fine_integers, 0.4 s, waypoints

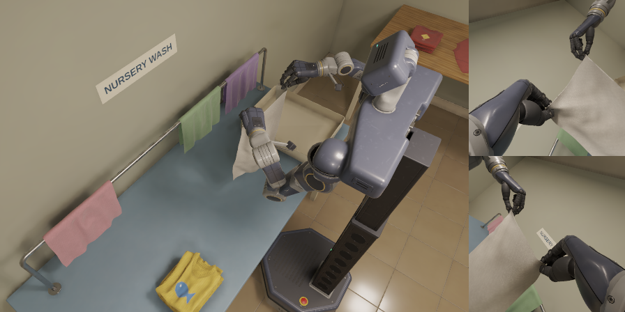R 408 -120 1341, 58 36 -73, 42 63 65, 0, tips 16 39 125, 25 48 125, 4 46 125, -10 43 56, -22 42 51. L 409 122 1344, 58 -36 -73, -43 62 -65, 0, tips 15 -39 125, 25 -49 125, 3 -44 124, -10 -43 56, -22 -42 51. Base. Camera -19 852 2218, 34 -51 -79, -81 -58 3
40758,-12033,134148,8712,24069,8010,0,1591,3908,12507,2484,4771,12491,447,4611,12519,-994,4273,5573,-2183,4169,5103,40860,12181,134362,-8836,24033,-8019,0,1544,-3879,12509,2454,-4938,12545,297,-4443,12427,-997,-4333,5577,-2169,-4185,5125,0,0,0

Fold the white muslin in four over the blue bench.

40758,-12033,133948,8659,24067,7887,21,1740,5915,11761,2019,3900,12134,495,3868,12085,-1012,4242,5604,-2148,4170,5111,40860,12181,134162,-8919,24120,-8023,0,1681,-5852,11761,2077,-3902,12129,511,-3914,12134,-1010,-4363,5552,-2115,-4146,5155,3,73,0
